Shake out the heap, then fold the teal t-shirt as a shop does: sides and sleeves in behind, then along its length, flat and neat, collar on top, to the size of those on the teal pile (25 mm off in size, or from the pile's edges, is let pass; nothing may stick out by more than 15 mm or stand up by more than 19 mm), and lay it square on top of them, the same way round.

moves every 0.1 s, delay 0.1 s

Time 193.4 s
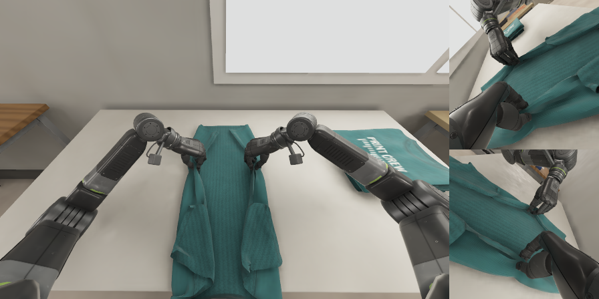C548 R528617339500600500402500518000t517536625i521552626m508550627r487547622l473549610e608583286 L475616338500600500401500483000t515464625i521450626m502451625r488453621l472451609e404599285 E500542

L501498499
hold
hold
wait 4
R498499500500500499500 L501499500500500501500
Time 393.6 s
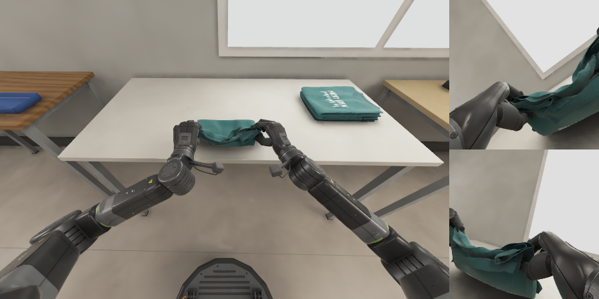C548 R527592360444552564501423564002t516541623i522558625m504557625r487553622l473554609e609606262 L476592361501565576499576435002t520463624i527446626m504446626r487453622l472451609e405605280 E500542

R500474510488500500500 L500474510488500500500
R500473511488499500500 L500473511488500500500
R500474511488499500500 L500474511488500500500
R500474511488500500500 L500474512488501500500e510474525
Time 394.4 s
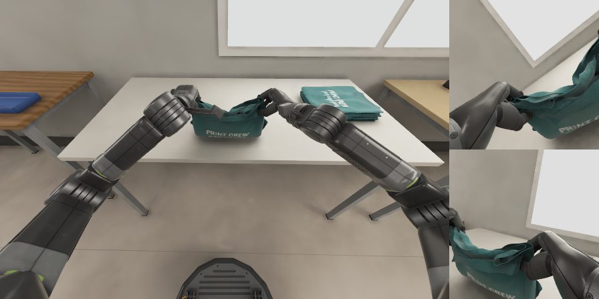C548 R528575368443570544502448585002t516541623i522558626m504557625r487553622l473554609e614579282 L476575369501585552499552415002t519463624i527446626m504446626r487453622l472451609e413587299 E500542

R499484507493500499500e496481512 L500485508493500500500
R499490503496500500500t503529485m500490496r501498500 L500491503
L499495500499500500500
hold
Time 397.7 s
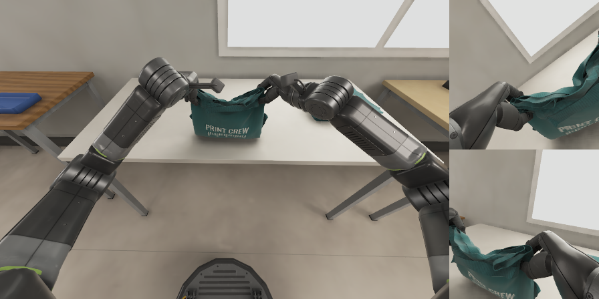C548 R527568372443575534502460591002t515540624i524556626m503557626r487550623l472551609e612572288 L476568373500591541499541409002t519463624i527446626m504446626r487453622l472451609e417580304 E500542

hold
hold
hold
hold
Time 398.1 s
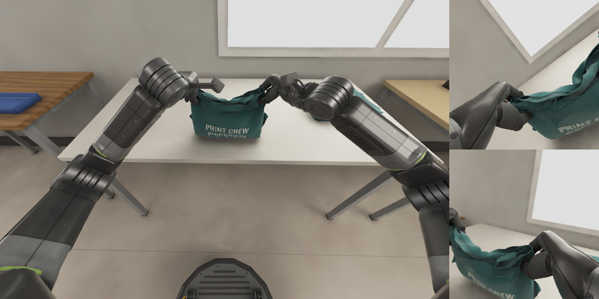C548 R527568372443575534502460591002t513540624i516556626m503557626r487550623l472551609e612572288 L476568373500591541499541409002t519463624i527446626m504446626r487453622l472451609e417580304 E500542

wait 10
R499496501499500500500 L499496501498500500500
R499493503497500500500 L499492503496500500500
R500488506494500500500 L500487507494500500500
R500484509492500500500 L500485509492501500500
R500480510491500500500 L499481510491500500500
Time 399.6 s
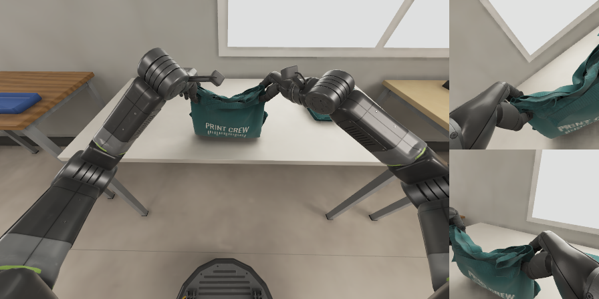C548 R528566373443576531502464593002t513540624i516556626m503557626r487550623l472551609e611570290 L476566374500593536499536407002t519463624i527446626m504446626r487453622l472451609e419577305 E500542

R500478510491500500500 L499478510490500500500
R500475508490500500500 L499475509490500500500
R500475506491500500500 L499475506491500500500
R498473503491500500500 L498473504492500500500
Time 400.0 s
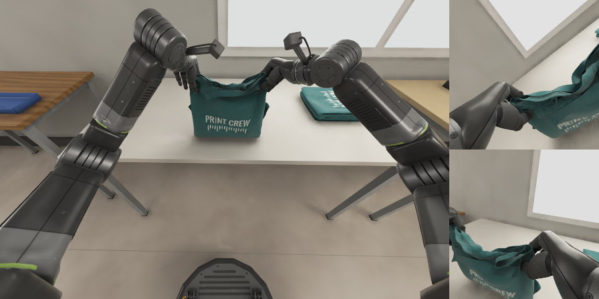C548 R528558377443579521502476597002t512540624i516556626m503557626r487550623l472551609e607563295 L476558378500597523498523403002t519463624i527446626m504446626r487453622l472451609e425568310 E500542

R497472501492501500500 L497472502492501500500
R495469498492501499500 L496469502491501500500e509463505
R493469496493502499500 L493469502491502500500e503459502
R490470495494502500500 L490470503493502500500e501462500
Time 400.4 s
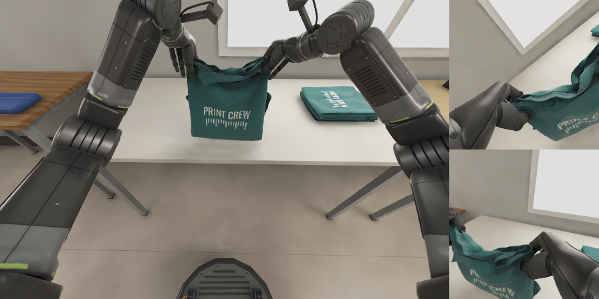C548 R527548378443581511502488599002t512540624i516556626m503557626r487550623l472551609e601555300 L475548379500599511498511401002t519463624i527446626m504446626r487453622l472451609e429555312 E500542

R488474495495503500500 L488473503495502499500
R486479493497504500500 L487479503497503500500
R485483490499504500500 L486483501498504500500
R482486486500504500500 L483486498499504500500
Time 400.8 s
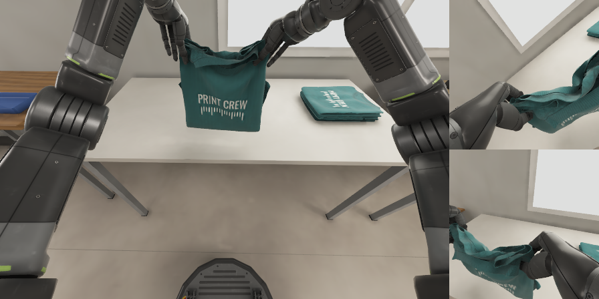C548 R523538376443582508506495600002t512540624i516556626m503557626r487550623l472551609e595547304 L471537381500600503494503400002t519463624i527446626m504447626r487453622l472451609e430543312 E500542

R478487482500505500500 L480487495499504500500
R473487478501506500500e491487503 L476488493499505500500
R472489475501506499500 L475489492499506500500
R471490473501506499500 L474490491499506500500
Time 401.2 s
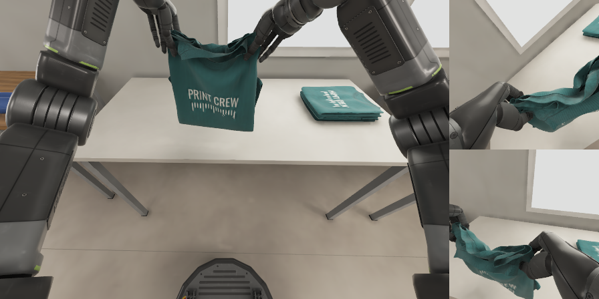C548 R515533370444582512513495599002t512540624i516556626m503557626r487550623l472551609e592542305 L464533380500600501488501401002t519463624i527446626m504447626r487453622l472451609e426540311 E500542

R470492473501506500500 L475491490499506500500
R470493474501507500500 L475493491499506500500
R470494475501507499500 L477494492499506500500
R472495476501507499500 L478495493499506500500
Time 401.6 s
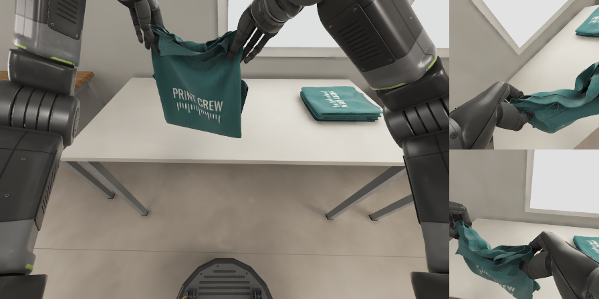C548 R503530360445582518522493597002t512540624i516556626m503557626r487550623l472551609e586537307 L454530377500600500480500402002t519463624i527446626m504447626r487453622l472451609e420539309 E500542

R473497477501507499500 L480496493500507500500
R474497479501507499500 L481497494500507500500
R473497479501506499500 L482497495500506500500
R473497479502506499500e475481500 L482497496500506500500e495499499
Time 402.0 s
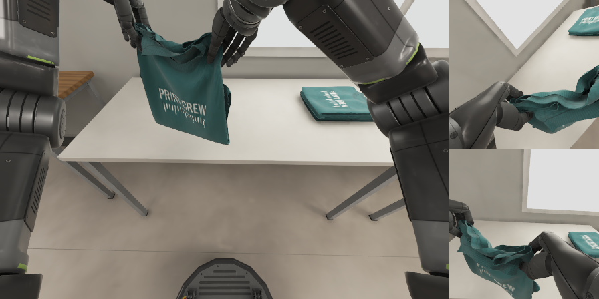C548 R492529352449582525532491594002t512540624i516556626m503557626r487550623l472551609e577532309 L445529374500600500471500404002t520463624i527446626m504447625r487453622l472451609e415539308 E500542

R474497479502507500500e478472496 L482497495500507500500e489498495
R474497480501507499500e477464491 L483498495500507500500
R473498480501507499500e475464489 L483497495500507500500
R473498480501508499500e473463486 L485497496500507500500
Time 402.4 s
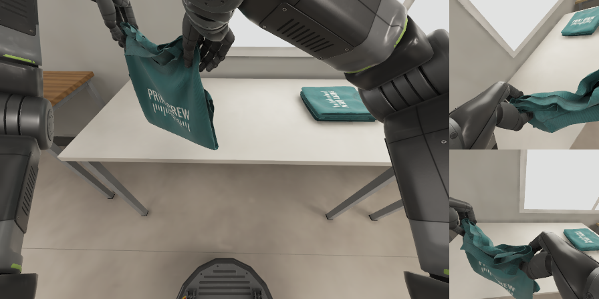C548 R483528345451582531539489591002t512540624i516556626m503557626r487550623l472551609e567522308 L439528373500600500464500407002t520463624i527446626m504447625r487453622l472451609e411539306 E500542

R474498481501508499500e471464483 L485497496500507500500
R477498483501507499500e471469483 L487498496500506500500
R479498485501506499500e473475484 L489498496500506500500
R484498488501505500500e479482487 L493498497500505500500
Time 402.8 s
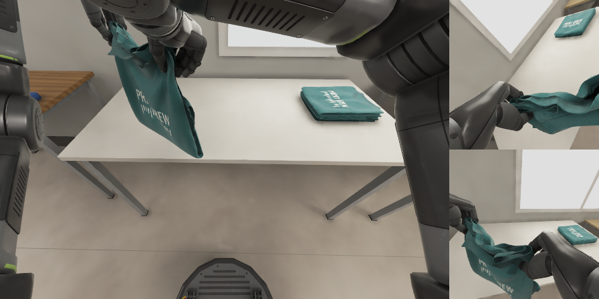C548 R471528338457582537549486586002t512540624i516556626m503557626r487550623l472551609e556508302 L431528372500600500454500411002t520463624i527446626m504447625r487453622l472451609e408538304 E500542

R489498491501503500500e484488490 L496499498500504500500
R496498495e491493494 L498499498
hold
hold
